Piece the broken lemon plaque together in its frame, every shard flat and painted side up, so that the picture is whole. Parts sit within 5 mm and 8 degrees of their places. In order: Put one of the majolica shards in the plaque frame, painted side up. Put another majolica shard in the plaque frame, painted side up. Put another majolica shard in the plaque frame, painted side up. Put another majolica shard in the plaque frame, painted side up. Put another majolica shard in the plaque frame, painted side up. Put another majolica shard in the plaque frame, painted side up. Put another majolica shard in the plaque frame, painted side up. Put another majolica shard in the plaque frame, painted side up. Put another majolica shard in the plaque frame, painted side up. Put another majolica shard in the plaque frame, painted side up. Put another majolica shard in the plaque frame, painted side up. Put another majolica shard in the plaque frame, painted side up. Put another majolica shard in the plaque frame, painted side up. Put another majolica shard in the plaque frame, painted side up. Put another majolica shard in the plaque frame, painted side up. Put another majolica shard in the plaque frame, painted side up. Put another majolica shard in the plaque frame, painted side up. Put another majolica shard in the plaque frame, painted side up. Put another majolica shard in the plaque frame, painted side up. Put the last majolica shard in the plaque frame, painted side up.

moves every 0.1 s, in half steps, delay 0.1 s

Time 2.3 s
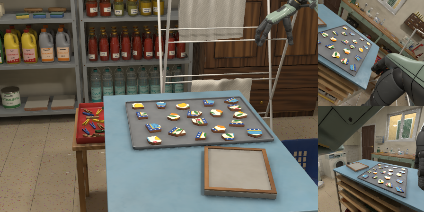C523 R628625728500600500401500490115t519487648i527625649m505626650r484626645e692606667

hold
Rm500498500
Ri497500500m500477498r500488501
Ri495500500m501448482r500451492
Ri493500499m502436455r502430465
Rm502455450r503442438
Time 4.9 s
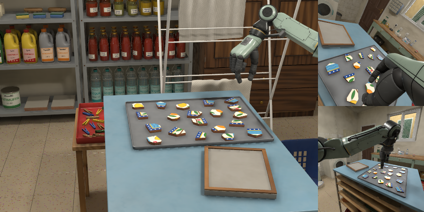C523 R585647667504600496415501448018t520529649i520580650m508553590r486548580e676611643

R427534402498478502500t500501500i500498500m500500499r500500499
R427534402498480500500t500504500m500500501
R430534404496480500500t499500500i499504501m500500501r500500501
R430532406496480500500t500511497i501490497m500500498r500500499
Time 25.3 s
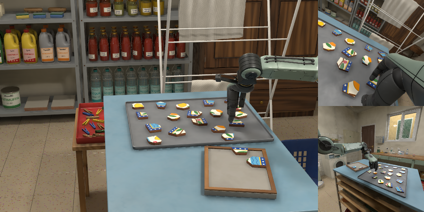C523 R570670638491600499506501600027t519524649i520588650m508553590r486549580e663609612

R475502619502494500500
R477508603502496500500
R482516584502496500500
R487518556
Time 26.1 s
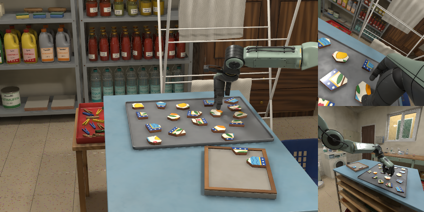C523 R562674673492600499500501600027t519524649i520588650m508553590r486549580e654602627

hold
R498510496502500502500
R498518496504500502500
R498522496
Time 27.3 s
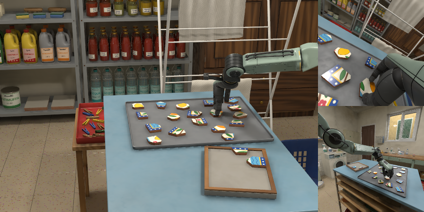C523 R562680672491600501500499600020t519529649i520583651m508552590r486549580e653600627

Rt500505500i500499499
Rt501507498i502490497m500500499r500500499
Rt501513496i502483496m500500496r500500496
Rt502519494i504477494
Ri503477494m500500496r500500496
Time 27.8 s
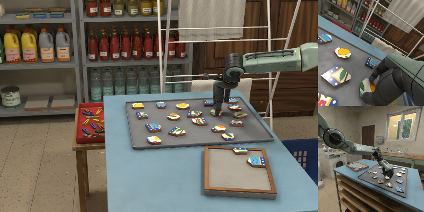C523 R562680672491600501500499600018t519530649i520582650m508553588r486549578e653600627

R502502498m500500496r500500497
R500488498m500500496r500500497
R500472498m500500496r500501497
R502464488500494500500
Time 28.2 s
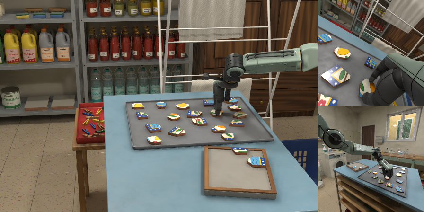C523 R562679672491600501500499600019t520529649i520581651m508553583r486549574e653601626

R505464472500484500500m500500496r500501497
R505466450500470500500
R506470432500460500500m500500497r500501497
R510480408500446500500m500501498
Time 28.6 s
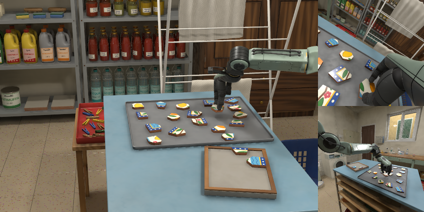C523 R562672666491600500487499599019t520529649i520581651m508553578r486550570e661607624

R511488386500432500500
R511496372500424500500m500501499r500501499
R511498368498422500500
R511500370498422500500
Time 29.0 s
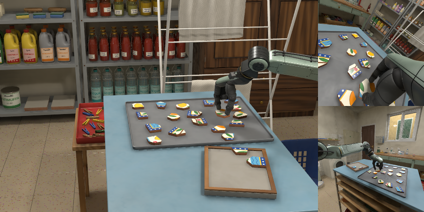C523 R565668642492600497443498582019t520529649i520581651m508554576r486551568e676616617

R511502370498422500500
R511502368496422500500
R511500370496422500500
R511500370498422500500
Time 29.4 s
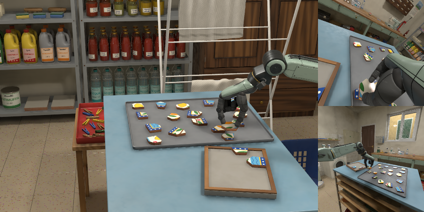C523 R568669613496600493407499537020t520529649i520581651m508554576r486552568e686619614

R511500368498424498500
R509504380496430498500
R505508398496440500500
R504512426496456500500
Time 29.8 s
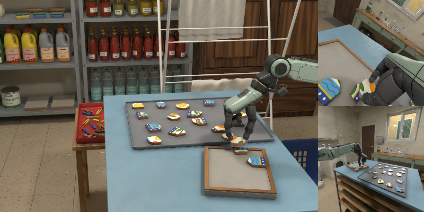C523 R571669586501600493402500481020t520529649i520581651m508554576r486552568e684619611

R505514454496472500500
R501510476498486500500
hold
hold
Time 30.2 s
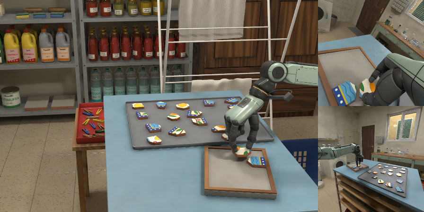C523 R572671574503600492409499459020t520529649i520581651m508554576r486552568e681617609

hold
R500506500496500498500
R500510502492498498500
R498510502
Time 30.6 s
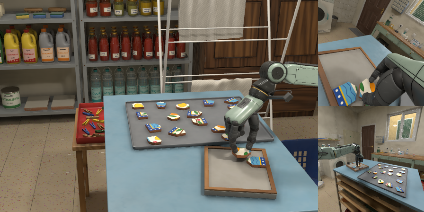C523 R572672574504600491409500458020t520529649i520581651m508554576r486552568e680617609

R500510502
R500510500
R500510500
R502510500
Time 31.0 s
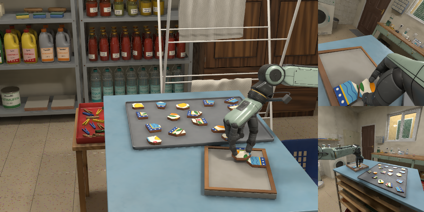C523 R572674574504599488409499458020t520529649i520581651m508554576r486552568e680617610

R504510502
R504506504
R504502504
hold
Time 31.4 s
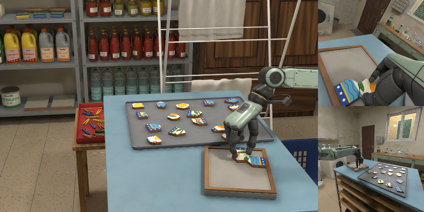C523 R572676574504599488409499458020t520529649i520581651m508554576r486552568e680617610

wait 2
Rt501519496i503481495m500500501r500500501
Rt501511498i502490497m500500502r500498505
Rt500502499i500500499m500500507r500497508
Rt500498500i499504500m500499508r500499507
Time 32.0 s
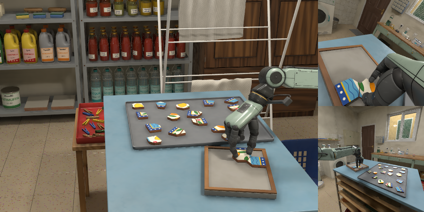C523 R572676575504599488409499458019t520529649i520581651m508554577r486551569e681617610

Ri499504500r500499507
hold
Rt500498500i500500499m500500503
Ri500499500
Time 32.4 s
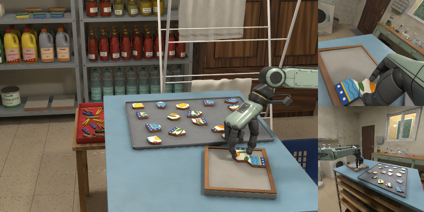C523 R572676575504599488409499458022t520528649i520585650m508553584r486549579e681617610

R502494500m500500503
R502482500m500500503
R504472496t500501500i500498500
R512470492t500502500
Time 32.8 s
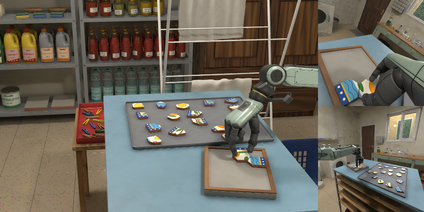C523 R573674575504599488409499458023t519527649i520585650m508553588r486549579e681618610

R530474483
R547476473502500498500
R565472462502498498500
R581458454502498500500
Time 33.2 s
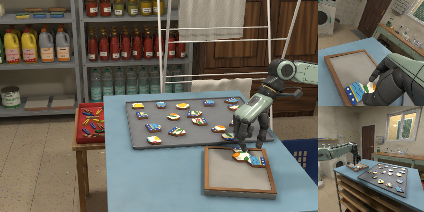C523 R581668570504599489409499458020t520529649i520584650m508553589r486549579e686620610

R583454452504498500500
R573458458
R555468469
R533480479500498498500
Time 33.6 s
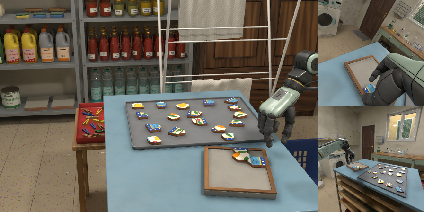C523 R598658561503600491410499457020t520529649i520583650m508553589r486549579e699623609

R518490488
hold
hold
hold
B500500498
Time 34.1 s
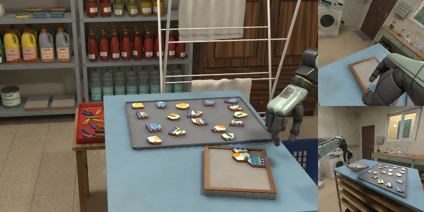C523 R601656559504600491410500456020t520529649i520583650m508553589r486549579e702623609

B500500492
B500500483
B500500474
R500500502 B500500466
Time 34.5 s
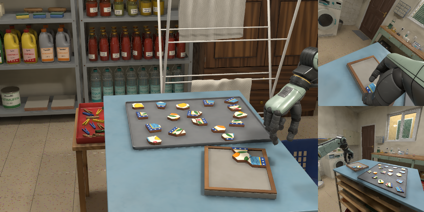C523 R600656562504600491409500458020t520529649i520583650m508553589r486549579e701623610

B500500458
R500500502 B500500451
B500500446
B500500442
